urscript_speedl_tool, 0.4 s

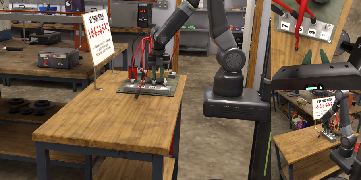R 123 459 1702, 1 99 11, 99 -3 12, 28. Base. Camera 576, 0 30 95, 100 -2 0

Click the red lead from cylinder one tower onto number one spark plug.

speedl(in_tool([-0.073, -0.180, 0.016, 0.23, 0.36, 0.99]), a=5)
rq_move(189)
set_base([0.000, 0.000, 0.000])
